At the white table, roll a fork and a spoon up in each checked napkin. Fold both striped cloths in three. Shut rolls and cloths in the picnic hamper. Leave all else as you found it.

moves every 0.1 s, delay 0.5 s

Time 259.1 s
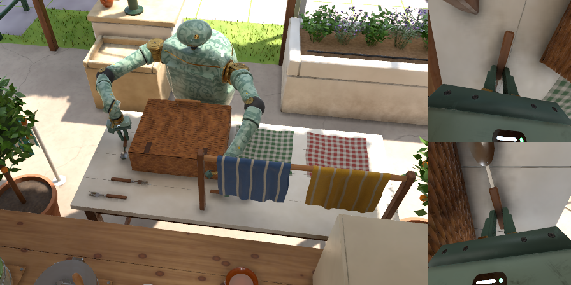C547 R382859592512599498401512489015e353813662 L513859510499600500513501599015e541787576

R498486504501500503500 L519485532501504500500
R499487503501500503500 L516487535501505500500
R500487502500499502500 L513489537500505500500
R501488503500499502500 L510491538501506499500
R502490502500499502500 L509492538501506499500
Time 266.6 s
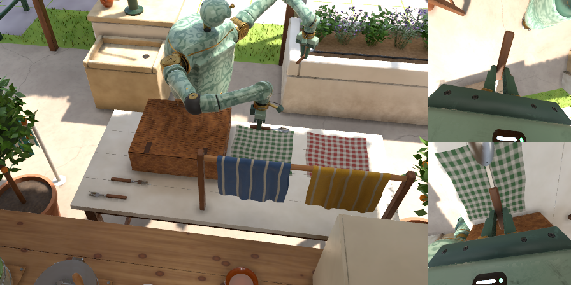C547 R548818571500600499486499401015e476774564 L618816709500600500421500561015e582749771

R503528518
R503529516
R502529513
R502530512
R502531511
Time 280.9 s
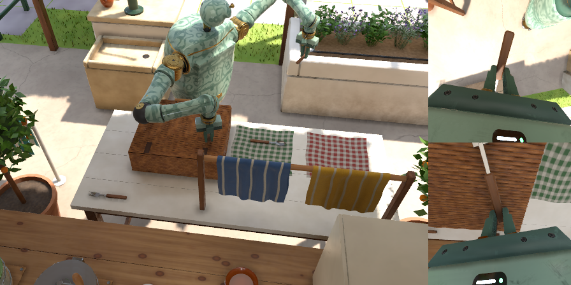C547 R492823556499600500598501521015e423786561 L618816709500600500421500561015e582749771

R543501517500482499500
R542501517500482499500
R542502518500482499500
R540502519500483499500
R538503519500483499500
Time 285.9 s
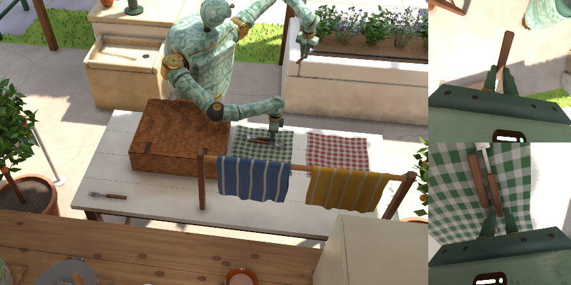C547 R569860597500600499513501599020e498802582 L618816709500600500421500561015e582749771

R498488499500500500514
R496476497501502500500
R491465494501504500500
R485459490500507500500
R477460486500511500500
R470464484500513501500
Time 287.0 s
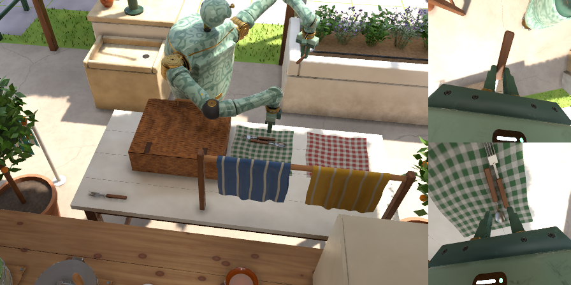C547 R563841593501600500524500597034e492791574 L618816709500600500421500561015e582749771

R460495481501518501500
R462498482500518501500
R463498483500519501500
R464498483500519501500
R464498483500518501500
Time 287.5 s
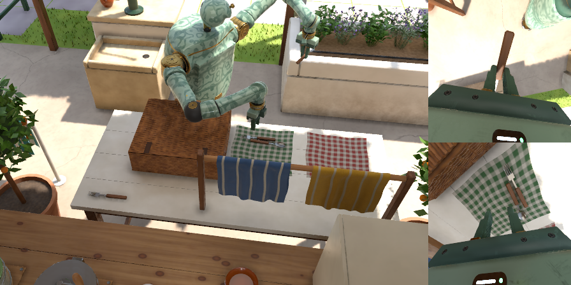C547 R542827583501600500550500587034e473785563 L618816709500600500421500561015e582749771

R465499484500518501500
R466499485500518501500
R466498485500518501500
R466498485500518500500
R466499485500518500500
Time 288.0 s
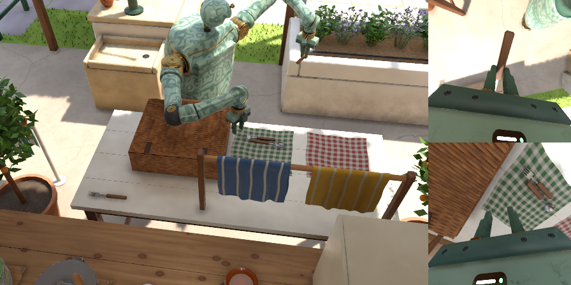C547 R522825573501600500577499564034e451786558 L618816709500600500421500561015e582749771

R466499485500518501500
R467499485500518501500
R468499485500518500500
R467499485500518500500
R467499485500518500500
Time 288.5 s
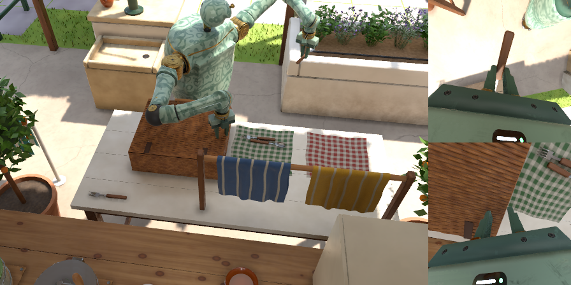C547 R503825564501600500594499534034e431786559 L618816709500600500421500561015e582749771

R467499485500518500500
R467499485500518501500
R467499485500518501500
R467499485500518500500
R467500485500518500500
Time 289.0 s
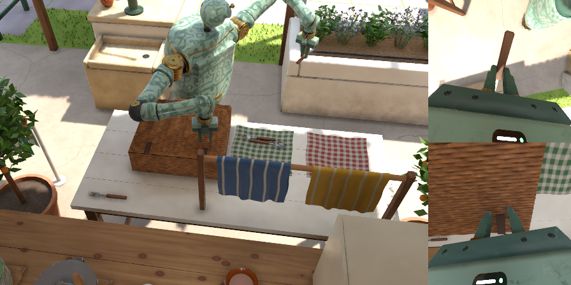C547 R485824555501600500600499500034e413784564 L618816709500600500421500561015e582749771

R466500485500518500500
R465500484500518500500
R465500483500518500500
R465501484500518500500
R464501484500518501500
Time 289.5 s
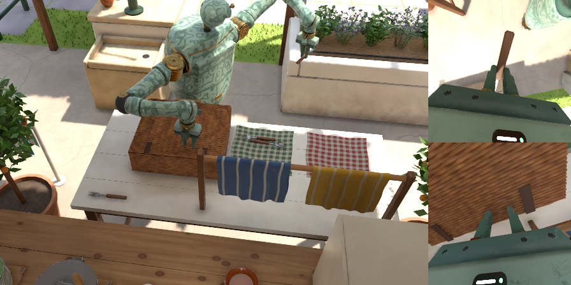C547 R466824547501600500594499466034e399780573 L618816709500600500421500561015e582749771

R464501484500518501500
R464502483500517500500
R465502483500517500500
R465502484500518500500
R465503484500519500500
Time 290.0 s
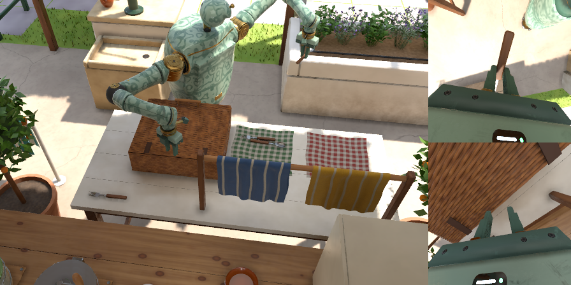C547 R447824538501600500577499436034e389775582 L618816709500600500421500561015e582749771

R466503483500518500500
R467504483500518501500
R468504483499518501500e500504499
R469505483499518500500
R471505484500518500500
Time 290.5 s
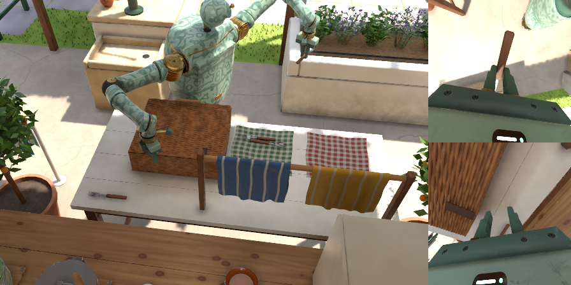C547 R429826529500600500554500416034e384772587 L618816709500600500421500561015e582749771

R472506484500518500500
R473509483500517500500
R475520483500512500500
R477533483499507501500
R481540485499505501500
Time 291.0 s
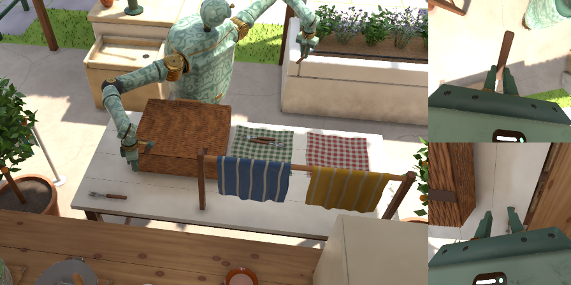C547 R409828519500600500518500402034e383773588 L618816709500600500421500561015e582749771

R486539488500504500500
R490530492500503500500
R494520495
R497509498
R499502499499500500500
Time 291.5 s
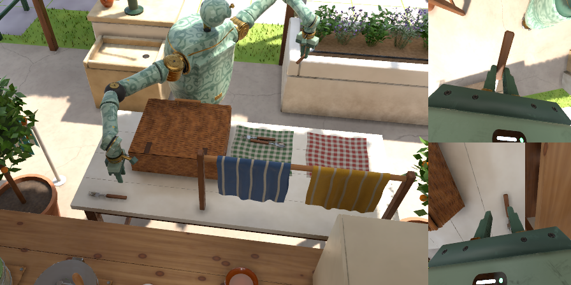C547 R394838510500600500492500400034e388776583 L618816709500600500421500561015e582749771

hold
hold
hold
hold
R503503501
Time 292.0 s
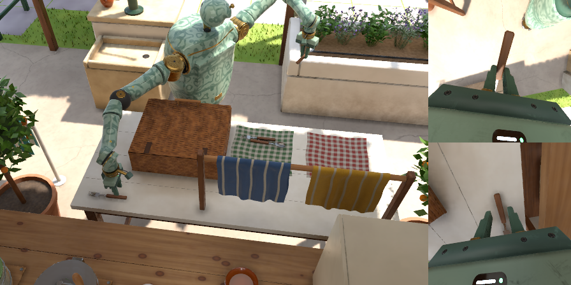C547 R389852506500600500487500401034e393780577 L618816709500600500421500561015e582749771

R506507501
R508511500501500500500
R509514500
R507516500
R504517500
R501517501500501500500
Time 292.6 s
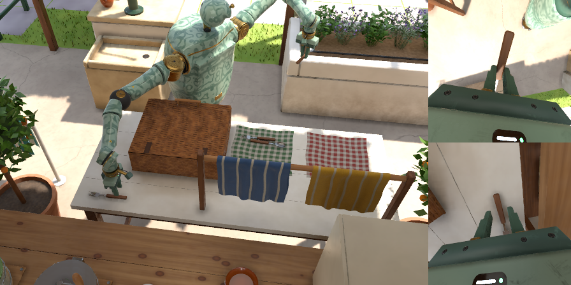C547 R389852506500600499487499401034e393780577 L618816709500600500421500561015e582749771

R500515500
R500512500
R500508500
hold
hold
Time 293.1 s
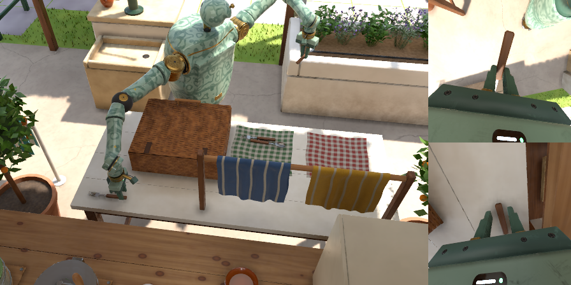C547 R393860506500600500487500401034e395783575 L618816709500600500421500561015e582749771

hold
R500500501500500500492
hold
hold
R499500500500500500492
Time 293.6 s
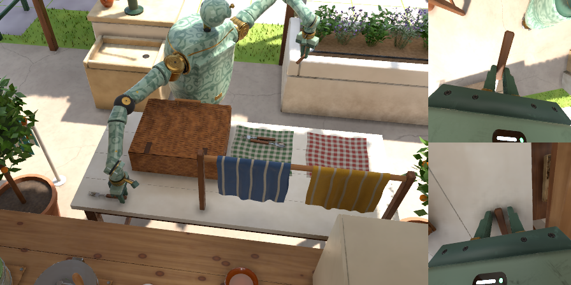C547 R393866506500600500487500401034e397784574 L618816709500600500421500561015e582749771

hold
R499500500500500500492
hold
hold
hold
R500500501500500500494
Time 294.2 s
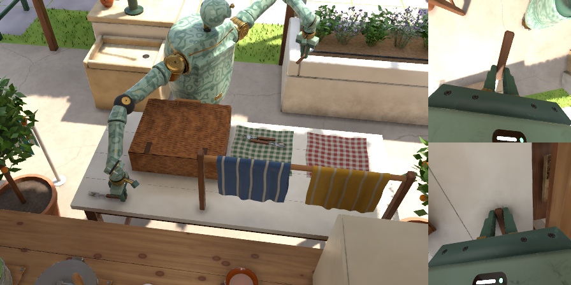C547 R393866506500600500487500401018e397784574 L618816709500600500421500561015e582749771

hold
R500500500
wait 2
R500489500 L495500495
R501478501 L489501490500501500500
R502467502500499499500 L483501484500502500500
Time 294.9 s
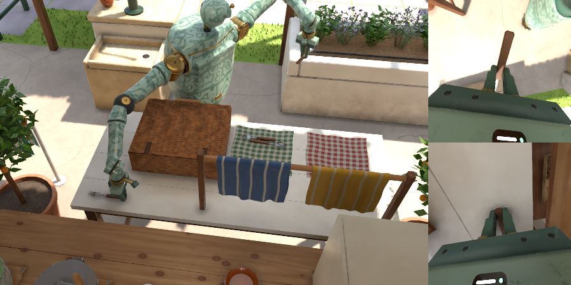C547 R393866506500600500487500401015e397784574 L618816709500600500421500561015e582749771

R504460504500498499500 L478502478
R507458507500497500500 L476503475500501500500
R510459509500496500500e486493513 L474503473
R514460512500495500500 L473502473499501500500
R516462515501494500500 L473502473
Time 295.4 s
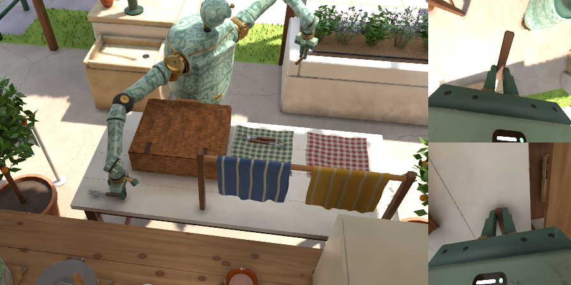C547 R393861506500600500487500401015e395783575 L616816707500600500421500562015e582748770

R519467518501494500500 L472503471499501501500
R524472520500494500500 L471503470
R529482523501491500500 L471503470e504489469
R532490526501489500500 L470503470499501500500e508498471
R534494527501488500500 L472503471e510504472
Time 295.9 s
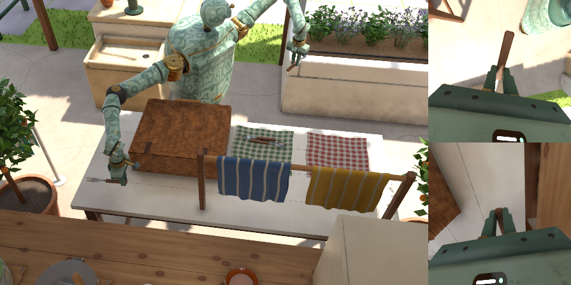C547 R398839510500600499493499400015e388777582 L603817693501600501423500563015e584740759

R535496527501488499500 L473502472e510506472
R535496526501488499500 L475502474e509507473
R535497526501489500500 L476502476500501501500e509509474
R536497526501489500500 L478502477e509511475
R537498526501489499500 L480502478e508511476
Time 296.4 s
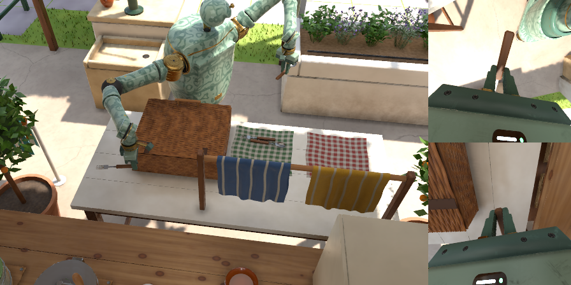C547 R412827521500600500507500400015e383773588 L587819677500600500424500565015e586733742

R537498526500490499500 L481501480e506510477
R536498525500491500500 L481501482499500500500e504509478
R536498525501491500500 L483502483e503509478
R536499524501491500500 L484502484500501500500e508518480
R536499524501491499500 L485501486e514533482
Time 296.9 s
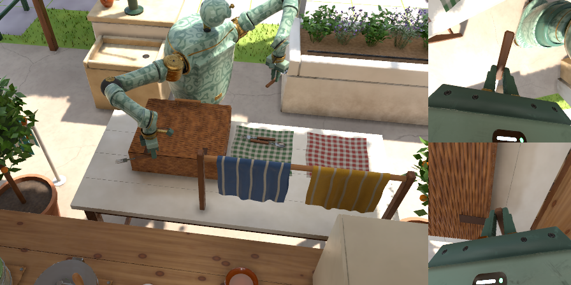C547 R431825535500600500528500404015e383773589 L574821663500600501424499565015e591737727

R536499525501491499500 L487501487e517547482
R536498524500491500500e512504490 L490501489499500501500e516554485
R533499522500492500500e523507480 L495500494e510537492
R520500514
R507499504
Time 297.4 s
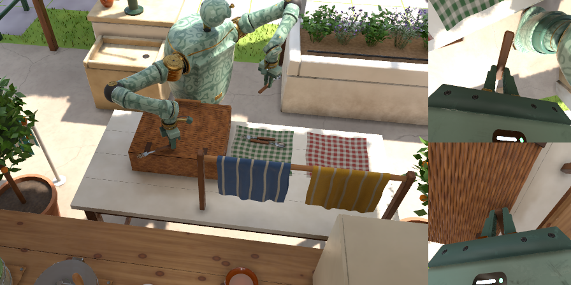C547 R449823547500600500543500410015e388775583 L565821654500600500424500565015e594743714

hold
hold
L500500501
B501502498
B503507495
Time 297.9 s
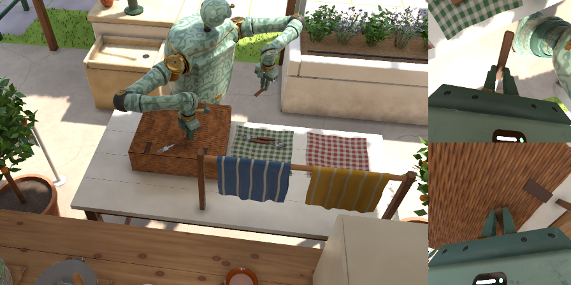C547 R469823560500600500557500418015e398779573 L560822648500600500425500566015e600763708

B506512491
B508517487
B511521483
B513526480
B515530477
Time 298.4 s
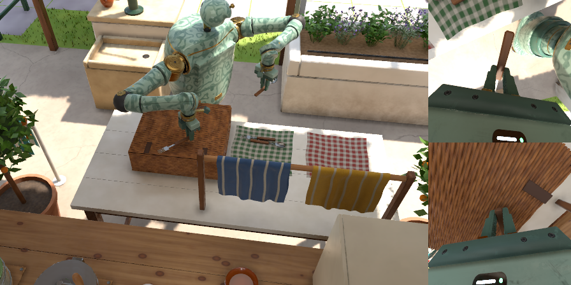C547 R469823560500600501557500418015e398779574 L560822648500600500425500566015e600763708

B517534473
B520538470
B522542467
B523545464
B525548462
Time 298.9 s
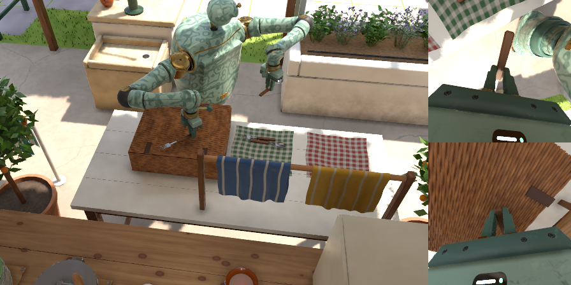C547 R472823564501600501552500415015e402779582 L568822647500600500429500570015e611763705

R500499501 B527551460
B528554457
B529556455
B531558454
B532559453
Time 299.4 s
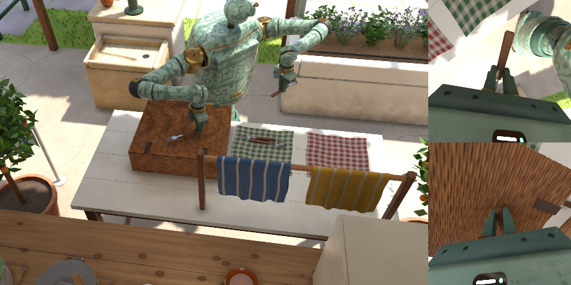C547 R479823573501600501542500409015e412779599 L585822644500600500437500578015e635763697

B532561452
B532562452
B533562451
B533561451
B533561451
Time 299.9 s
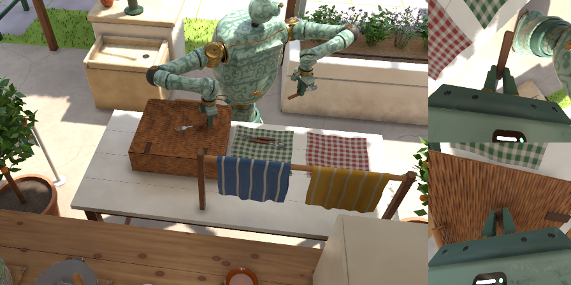C547 R492823584501600500526500403015e430779620 L607822637500600500451500587015e665763680

B532561452
B532560452
B531558454
B530556456
B528554457
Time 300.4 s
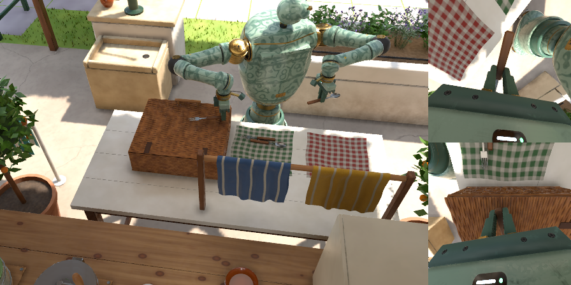C547 R508823593501600500508500400015e454779641 L631822624500600500468500595015e696763656

B527552458
L500499501 B526550461
B524547464
B522543466
B520539468
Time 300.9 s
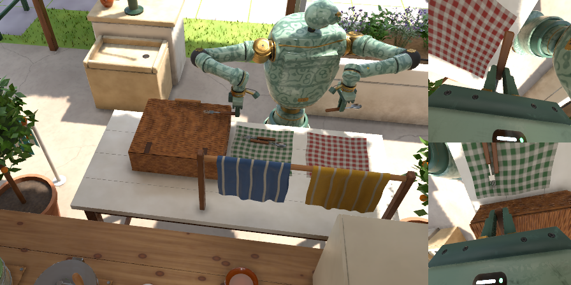C547 R525823599501600500490500401015e480779656 L652822607500600500486500599015e721763627

B518536472
B516532475
B514527479
B512523482
B509519486
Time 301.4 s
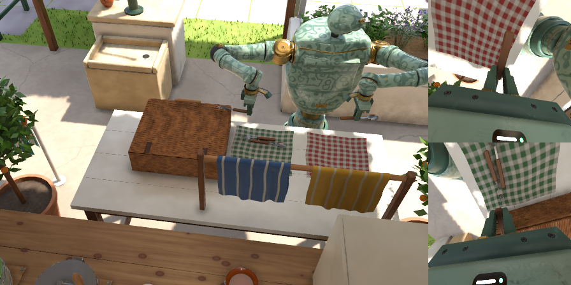C547 R539823602501600500475500403015e503779665 L666822591500600500500500600015e737763601

B507514489
B504508493
B502504497
hold
hold
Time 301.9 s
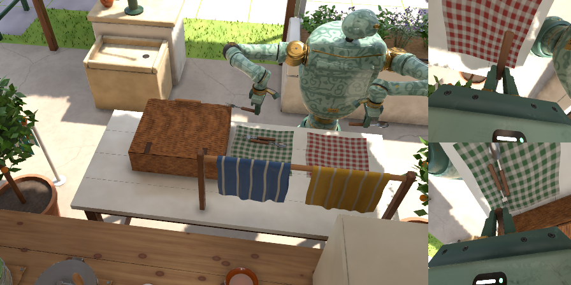C547 R548823603501600500466500406015e517779668 L673822580500600500509500600015e745763583

hold
hold
L503499499
L508498496500499500500
L515496494500497500500
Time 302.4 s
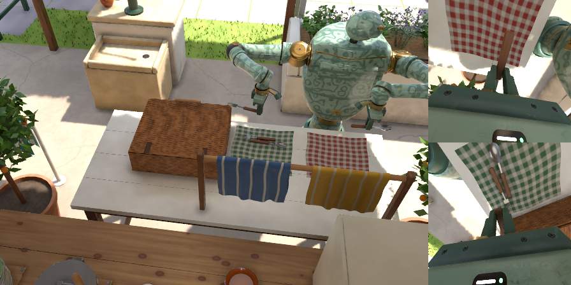C547 R550823603501600500464500407015e521779669 L675822578500600500512500599015e747763579

L522495491500496500500
L529493488500495500500
L537490487500493500500e530492520
L545487487500491499500e535489526
L552485488499489499500e539489533
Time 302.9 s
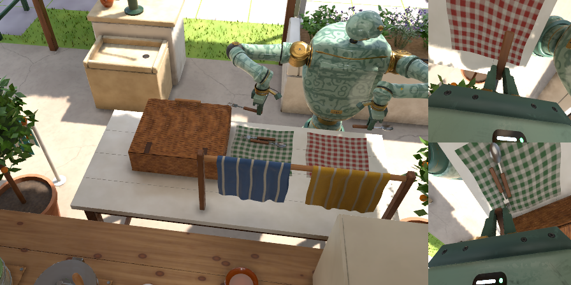C547 R550823603501600500464500407015e521779669 L677821576500600500511500599015e748762580

L558483491499488499500e541489540
L561482497500487499500e539492544
L561483502500487499500e535497545
L557486507500487499500e530503543
L551490511500488499500e526507541
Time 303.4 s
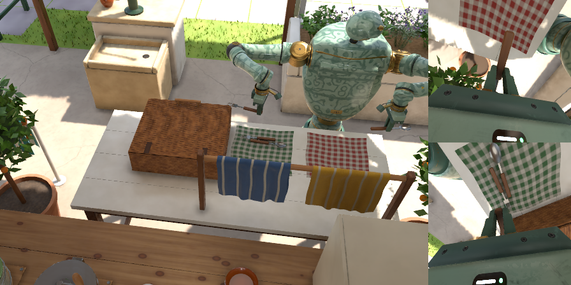C547 R550823603501600500464500407015e521779669 L697816570499600500497500600015e764759589

L545494515500490499500e522512538
L538498517500492499500e517516532
L532502517501493499500e515522527
L525505517501495499500e511525521
L519507516500497499500e508527518
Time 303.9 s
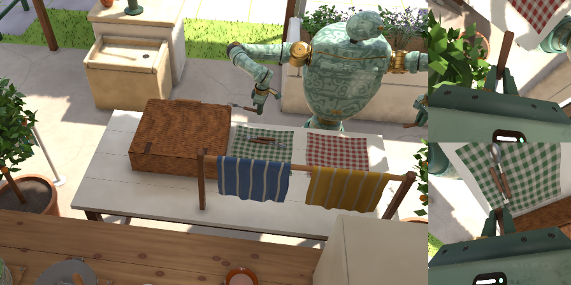C547 R550823603501600500464500407015e521779669 L729808570499600500473500596015e784758613

L513509515
L508512514501500499500
L502516515501503499500e499541500
L492519513500508499500e497538496
L485517508500510499500e498515495
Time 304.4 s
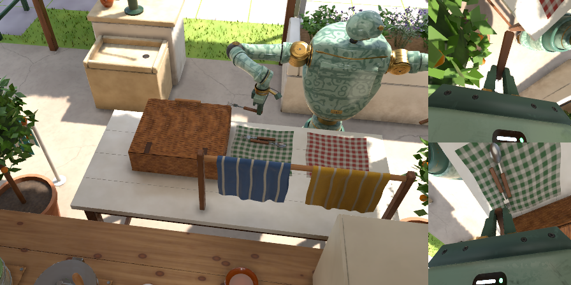C547 R550823603501600500464500407015e521779669 L746809579499600499461500592015e794769630

L486511505500509499500e499499496
L489506502500506500500e499499495
L493503501500504501500
L495502500500503501500
L496501501500502500500
